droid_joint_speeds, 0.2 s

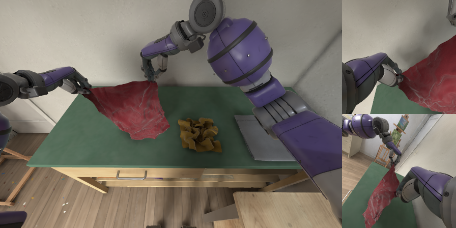R joints 72 17 -42 99 74 -83 -10, 448 59 482, 5 17 -98, 26 95 18, 0, tips 14 46 121, 16 58 125, 4 50 122, -13 51 122. L joints 16 51 11 125 53 -69 23, 450 301 427, 32 -20 -92, -94 4 -34, 0, tips 18 -47 122, 23 -55 126, 4 -47 123, -13 -47 122. Torso joints 533. Base. Head 0 49. Camera 89 0 718, 66 0 -75, 0 -100 0

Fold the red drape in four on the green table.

[-0.03, 0.02, -0.02, 0.01, -0.01, -0.01, 0.00, 1.00, 0.000, 0.000, 0.000, 0.000, 0.000, 0.000, 0.000, 0.000, 0.000, 0.000, 0.000, 0.000, 0.28, 0.22, -0.17, 0.06, 0.02, -0.22, 0.01, 1.00, 0.000, 0.000, 0.000, 0.000, 0.000, 0.000, 0.000, 0.000, 0.000, 0.000, 0.000, 0.000, 0.000, 0.000, 0.000, 0.00, 0.00, 0.00]
